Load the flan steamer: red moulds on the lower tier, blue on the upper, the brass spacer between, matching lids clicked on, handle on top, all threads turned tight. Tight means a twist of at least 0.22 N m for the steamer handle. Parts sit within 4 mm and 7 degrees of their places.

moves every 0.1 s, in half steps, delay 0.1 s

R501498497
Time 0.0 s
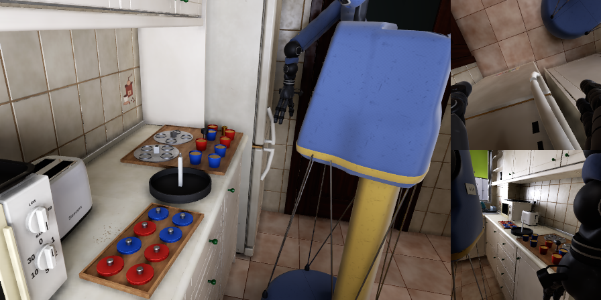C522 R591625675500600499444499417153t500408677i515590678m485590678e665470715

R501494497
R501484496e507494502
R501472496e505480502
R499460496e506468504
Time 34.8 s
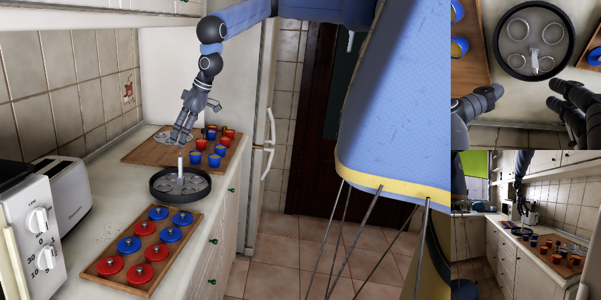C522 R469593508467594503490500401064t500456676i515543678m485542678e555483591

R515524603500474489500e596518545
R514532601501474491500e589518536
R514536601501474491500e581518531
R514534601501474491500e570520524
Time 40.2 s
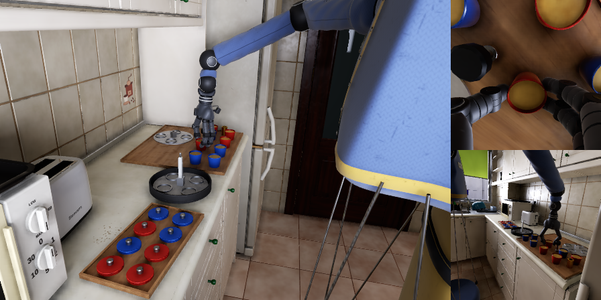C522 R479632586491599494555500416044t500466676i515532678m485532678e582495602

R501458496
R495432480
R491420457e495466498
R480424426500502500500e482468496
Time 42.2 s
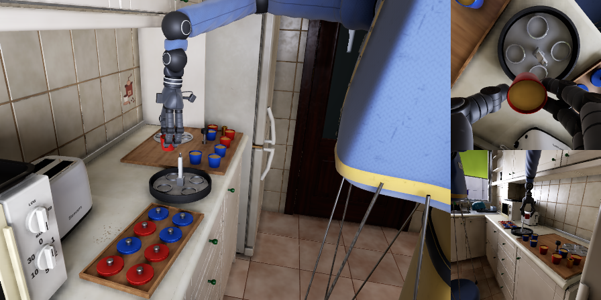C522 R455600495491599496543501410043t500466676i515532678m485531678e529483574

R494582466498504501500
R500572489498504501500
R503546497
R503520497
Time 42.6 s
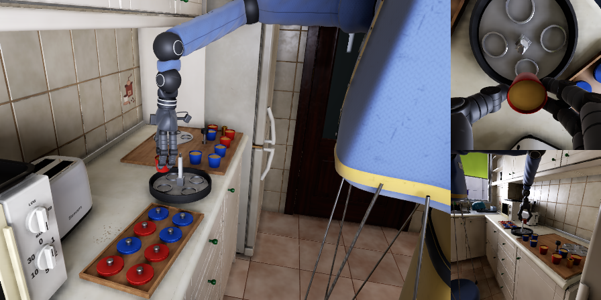C522 R454615489491600496540500408043t500466676i515532678m485531678e525493571

hold
hold
hold
R500508500501500497500
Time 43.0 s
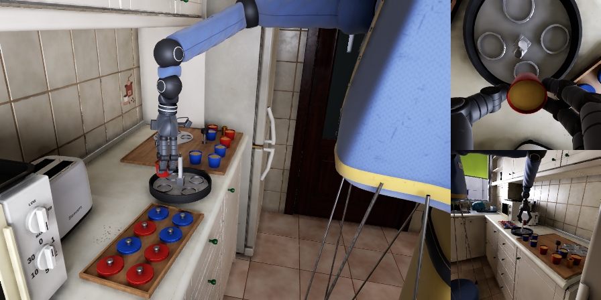C522 R454617489491599496540500408043t500466676i515532678m485531678e525494571

R500522500501500496500
R499540498502500495500e484520484
R501548497502500495500
R501542497
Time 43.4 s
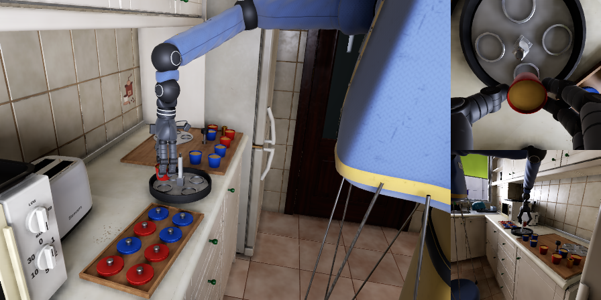C522 R453624489494600497540499408043t500466676i515532678m485531678e522497568

R504532499
R502520499
R501514497
R501506496
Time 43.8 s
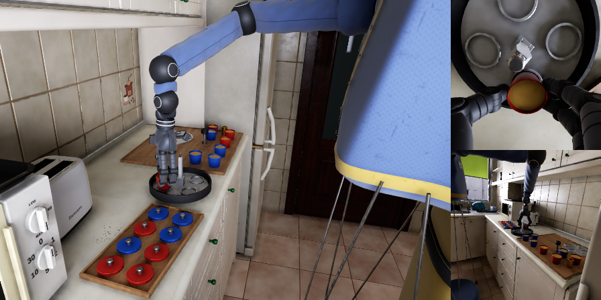C522 R454630489495600497540499408043t500466676i515532678m485531678e521501568

hold
hold
Rt500509498i500494499m500493499
Rt500503500i500498500m500498500
Rt500499500i500501500m500501500
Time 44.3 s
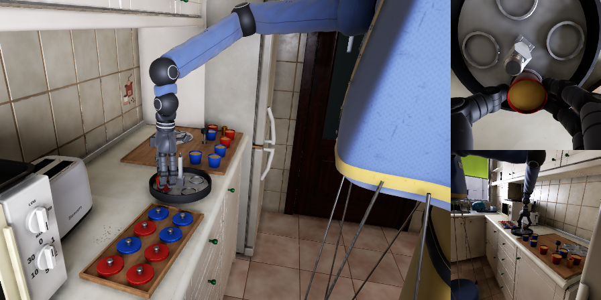C522 R453631489495600497540499408044t500466676i515532678m485532678e521501568

Rt500498500i500502500m500502500
Rt500497500i500503500m500503500
Rt500496500i500504500m500504500
Rt500491500i500508500m500509500
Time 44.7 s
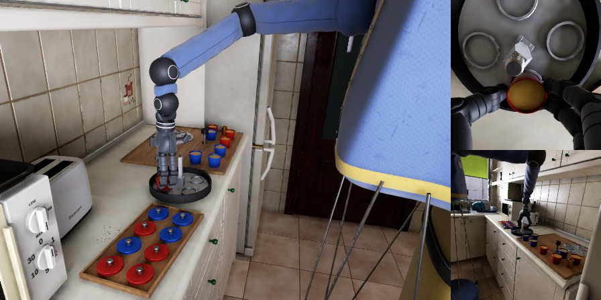C522 R454631489495600497540499408050t500462677i515535678m485535679e521501568

Rt500494500
Rt500496500
hold
hold
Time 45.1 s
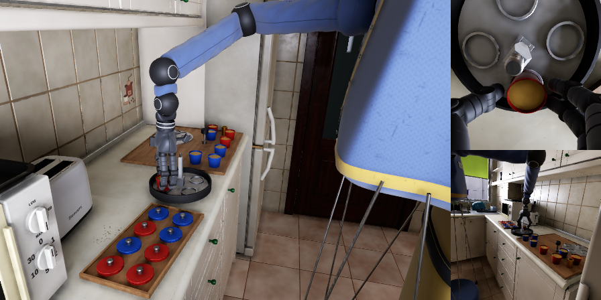C522 R454631489494600497540499408063t500457677i515542678m485542678e521501568

hold
R501494497
R501482497
R501464497
R501434497e505462507
R504412501e508446512
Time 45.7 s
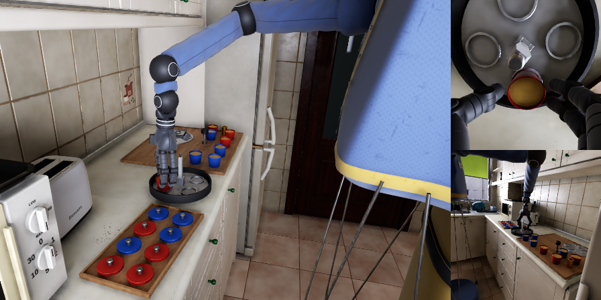C522 R454624489494600497540499408063t500457677i515542678m485542678e522497569

R519400510499502498500e525440523
R536406523499504498500e542448536
R559430541500512500500e562460550
R579460555500518500500
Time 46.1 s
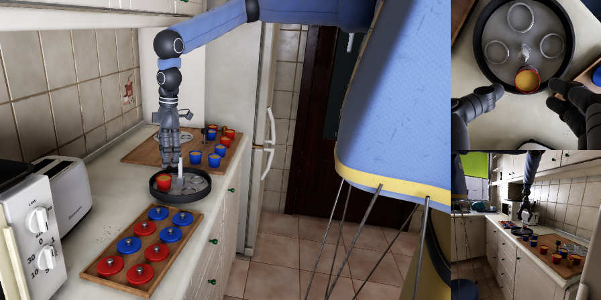C522 R461606494494600497537499407063t500457677i515542678m485542678e531485576

R590486562500520500500
R590498562500520500500
R590504564500518500500
R590504564500518500500e601506553
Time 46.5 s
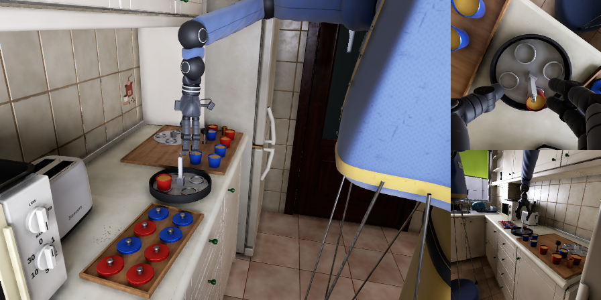C522 R479605508492600497523499403063t500457677i515542678m485542678e550486589

R592504561501518497500e603504551
R590504562502518499500e605506546
R584504570500518500500e615510542
R575506580500518500500e620508538
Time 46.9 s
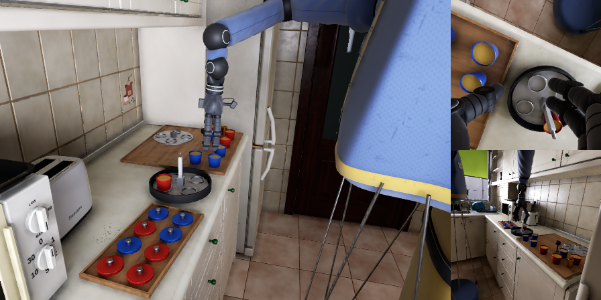C522 R495606520492600499512500401063t500457677i515542678m485542678e573487599

R560504591500520500500e618508533
R545504599502520499500e611510527
R524502604502520499500e598506520
R514508605502518499500e586508514
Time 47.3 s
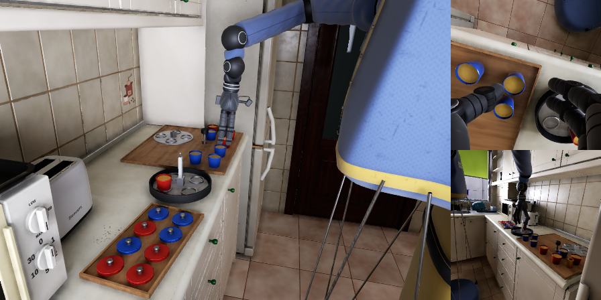C522 R507608543491600500496499400063t500457677i515542678m485542678e595488605

R503498609503518501500e574500510
R503502609503518501500e564506507
R502500608503518501500e557504505
R502504608503518501500e546506503
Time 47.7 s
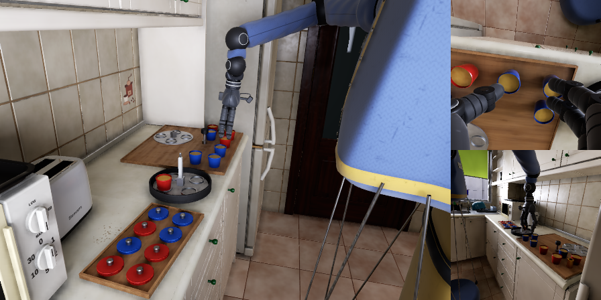C522 R507609566491600501483499401063t500457677i515542678m485542678e608489606

R503504609503520501500e541504502
R501508606503520501500
R501522593503520501500
R501534576503518501500
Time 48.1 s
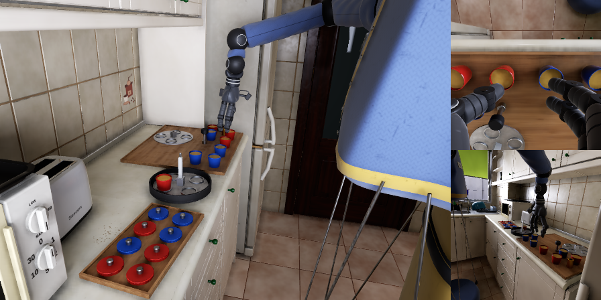C522 R507611586491600502471500404063t500457677i515542678m485542678e615490606

R501538546503514501500
R502532516503508501500
R499516498
hold
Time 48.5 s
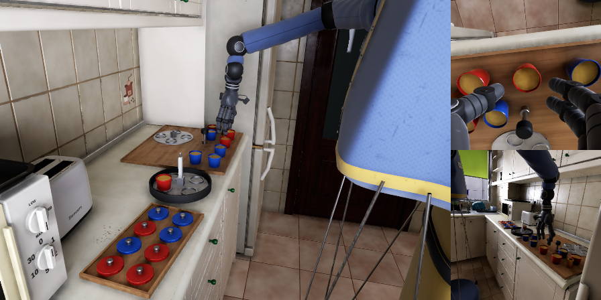C522 R507619595491599504463500407063t500457677i515542678m485542678e615493606

R501496496
hold
R501500497
R501512497
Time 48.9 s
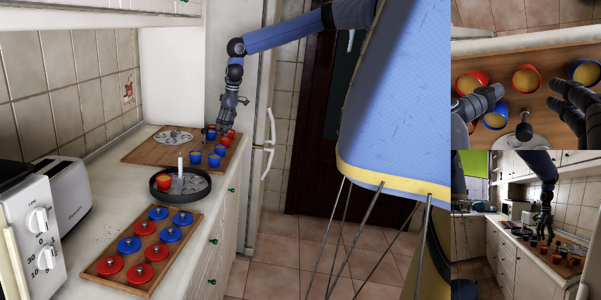C522 R507619595490599504463500407063t500457677i515542678m485542678e615493606

R502528499
R502544499e487512500
R502552499
R501542497
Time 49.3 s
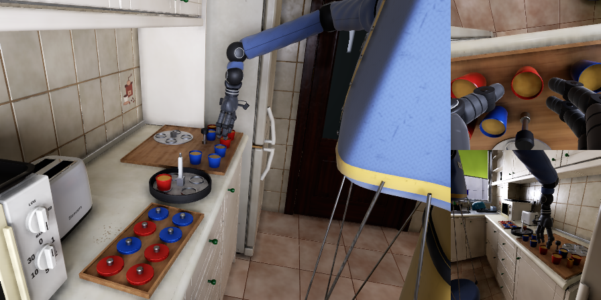C522 R507628595490599504463500407063t500457677i515542678m485542678e612495606

R503526497
R503510497
R503502497
hold
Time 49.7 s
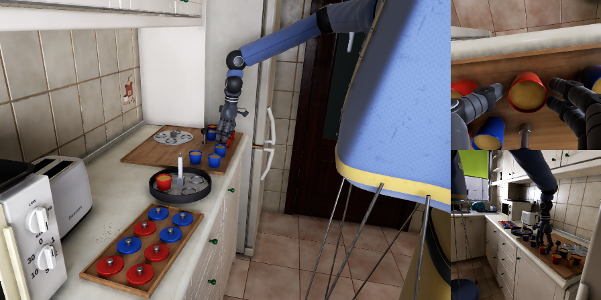C522 R507632595490599504463500407063t500457677i515542678m485542678e611497606

hold
Rt500504500i500496500m500495500
Rt500505500i500495500
Rt500505500i500495500m500494500
Rt500505500i500495500m500494500
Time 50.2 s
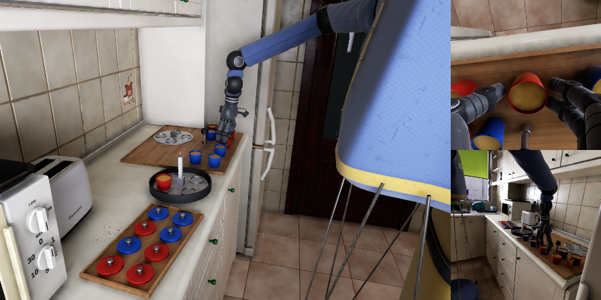C522 R507632595490599504463500407055t500461677i515538678m485538679e611497606

Rt500505500i500495500m500494500
Rt500505500i500495500m500494500
Rt500505500i500495500m500494500
Rt500501500i500495500m500499500
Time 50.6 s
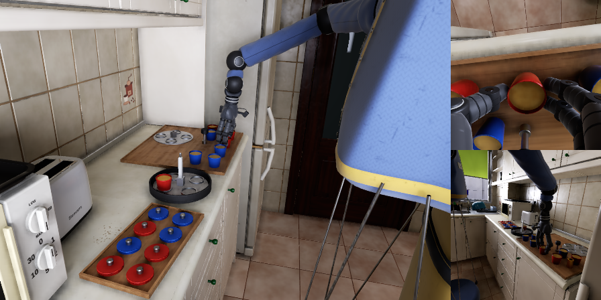C522 R507632595490599504463500407046t500465677i515533678m485533679e611497606

Ri500495500
Rt500505498i500497499m500495498
Rt500510497i500495498m500491497
Rt500514496i500492497m500489497
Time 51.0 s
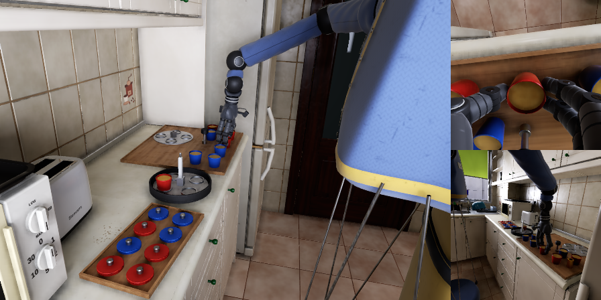C522 R507632595490599504463500407043t500466676i515531678m485532678e611497606

hold
hold
R501480497
R498462494
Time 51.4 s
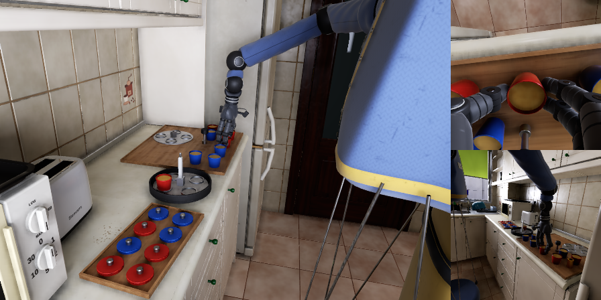C522 R507631595490599504463500407043t500466676i515531678m485532678e612496606

R491440482
R481428464500502500500
R466436440500508500500e466480499
R454460417500514500500e439488496
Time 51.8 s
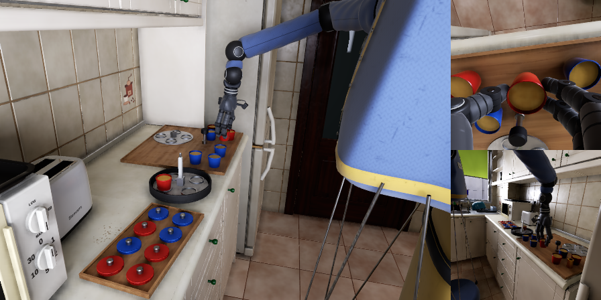C522 R503619589490599504461500408043t500466676i515531678m485532678e610493606

R445480405500516500500e419492493
R444494401500516500500
R444496401500514500500
R446496402500514500500
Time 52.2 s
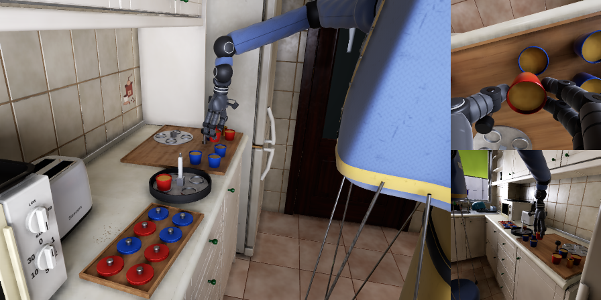C522 R492617569491599506451500413043t500466676i515531678m485532678e592492604

R446494402498514501500e410504481
R446496400498512501500e407500476
R444496401500512500500
R445496403500514500500
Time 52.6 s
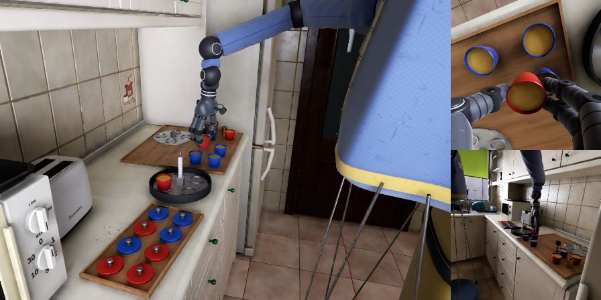C522 R479616547492599507441500419043t500466676i515531678m485532678e572492599

R446498402498514501500
R446496402498514501500e407506459
R447496404500514500500
R447496404501514502500
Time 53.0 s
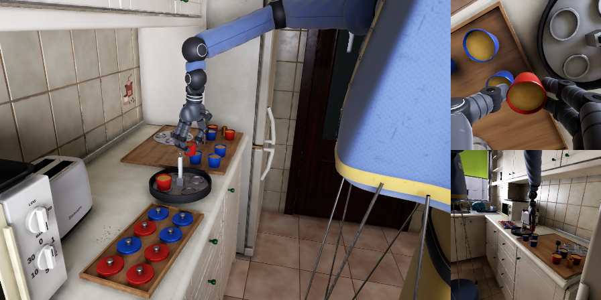C522 R468617527492599507433500426043t500466676i515531678m485532678e552494590

R450496407501512502500e414508448
R456496418500510500500e416478447
R468496439500508500500e436472457
R480498460e463488473
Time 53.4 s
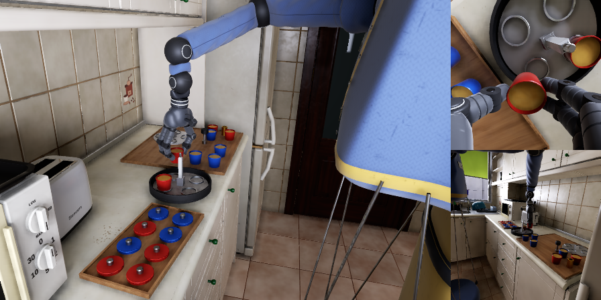C522 R459617512493599508428501431043t500466676i515531678m485532678e534491579

R491496482498502501500
R500496494498502501500
hold
hold
